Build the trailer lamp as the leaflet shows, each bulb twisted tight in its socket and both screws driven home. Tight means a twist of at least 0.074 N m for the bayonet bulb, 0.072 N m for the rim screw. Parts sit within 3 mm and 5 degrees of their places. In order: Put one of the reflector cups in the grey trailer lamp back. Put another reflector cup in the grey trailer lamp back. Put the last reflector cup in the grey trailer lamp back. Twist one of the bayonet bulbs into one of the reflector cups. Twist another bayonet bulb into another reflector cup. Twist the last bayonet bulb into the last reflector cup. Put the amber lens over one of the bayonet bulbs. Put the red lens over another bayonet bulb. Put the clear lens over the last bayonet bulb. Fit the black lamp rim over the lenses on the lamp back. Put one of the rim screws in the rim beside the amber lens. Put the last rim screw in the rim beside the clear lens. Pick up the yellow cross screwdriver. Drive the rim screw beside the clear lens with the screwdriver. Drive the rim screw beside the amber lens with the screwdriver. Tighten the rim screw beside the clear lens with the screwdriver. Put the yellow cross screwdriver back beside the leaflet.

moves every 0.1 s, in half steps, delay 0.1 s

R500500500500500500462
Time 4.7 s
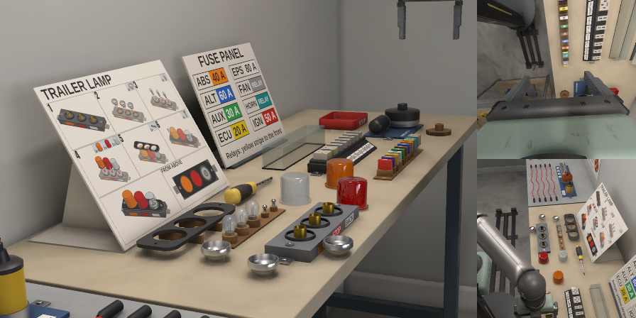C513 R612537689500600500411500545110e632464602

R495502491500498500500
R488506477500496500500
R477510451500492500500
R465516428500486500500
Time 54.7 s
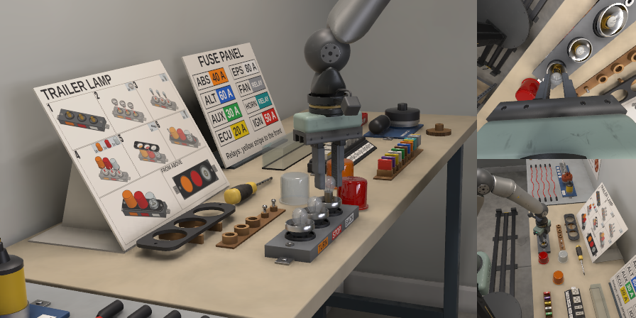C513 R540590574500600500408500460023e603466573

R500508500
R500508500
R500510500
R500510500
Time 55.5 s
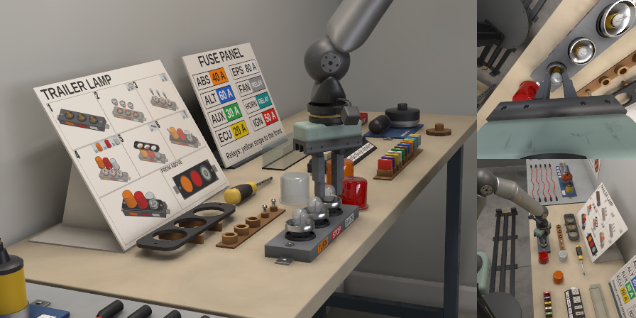C513 R540594574500600500408500461023e600467573

hold
R500502500500514500500
R500502500500534500500
R500502500500564500500
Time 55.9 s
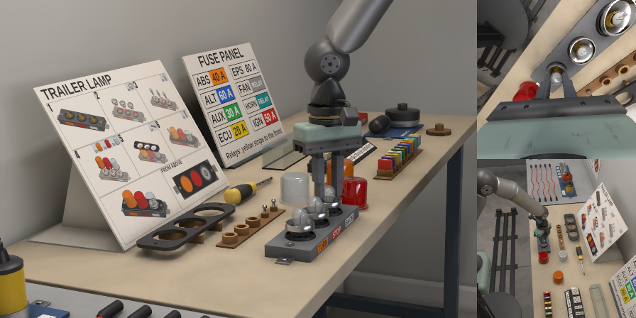C513 R540594574500600500405500468023e600467572

R500502500500588500500
R500502500500600500500e496500477
R500502500500604500500
R500502500500604500500
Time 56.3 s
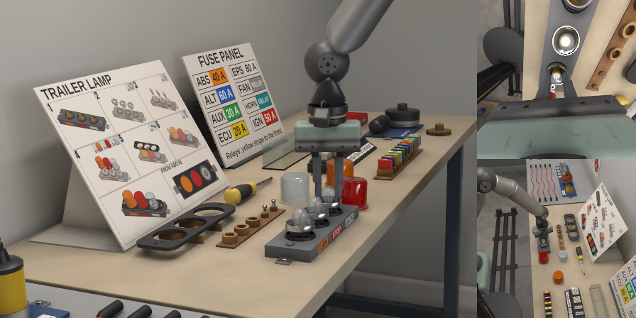C513 R540594574500600500403500524023e599467569

R500502500500600500500
R500502500500588500500
R500502500500576500500
R500502500500562500500
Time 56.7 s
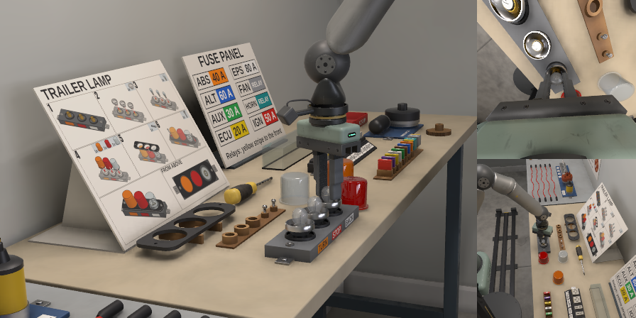C513 R540594574500600500451500587023e598467561

R500502500500548500500
R500502500500534500500
R500502500500522500500
R498502500500512500500
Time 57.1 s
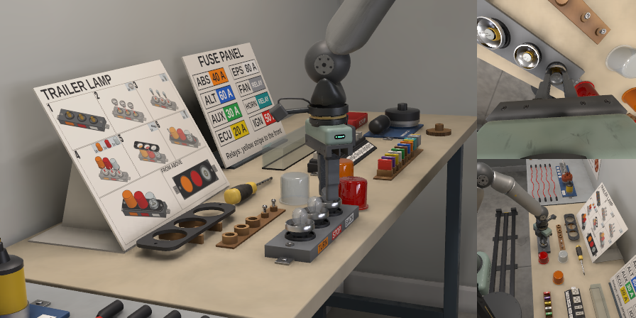C513 R540594574500600500480500598024e598467559

hold
hold
R500502502500500500511
hold
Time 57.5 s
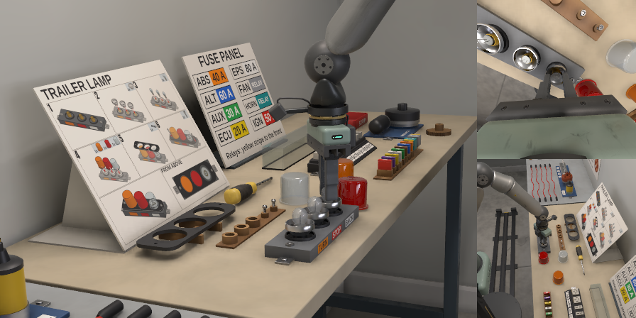C513 R540594574500600500485500599023e598467559

hold
hold
hold
hold
R500484500
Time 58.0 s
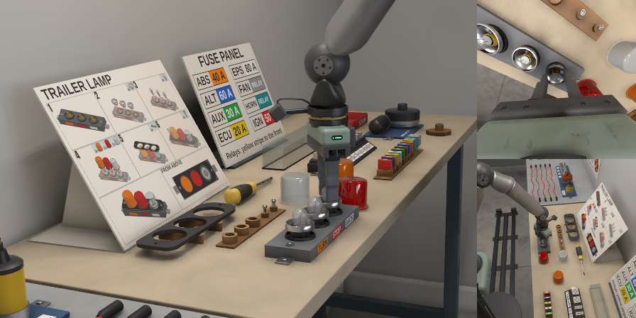C513 R540595574500600500485500599034e597468559

R502468504500498500500
R507458527500486500500
R512456554500472500500
R520472579500464500500
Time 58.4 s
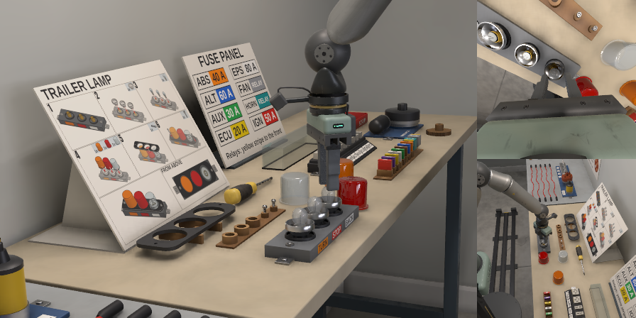C513 R541587578500600500478500597034e603464562

R524490593500458500540
R524500599500456500540
R523500601500456500534
R526500599500456500500
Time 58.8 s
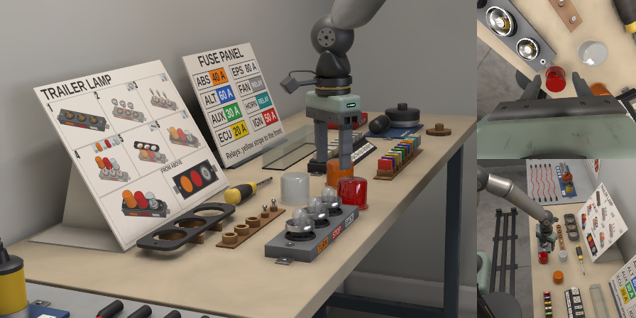C513 R546585596500600499452500587075e605464570

R526500599500458500500
R526500599502458500500
R524500595502458500500
R521500585500462500500
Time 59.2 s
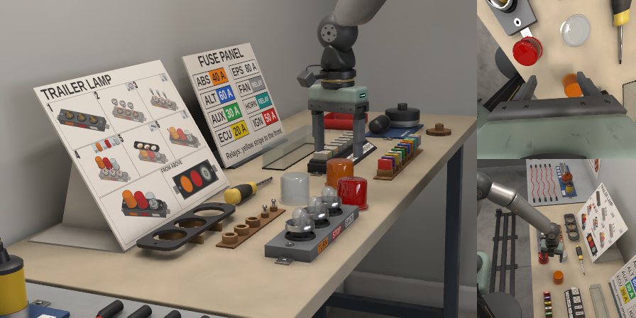C513 R552585621500600500423500564082e607466584

R519504570500468500500
R511510545500478500500
R505512525502488500500
R503508510502494500500
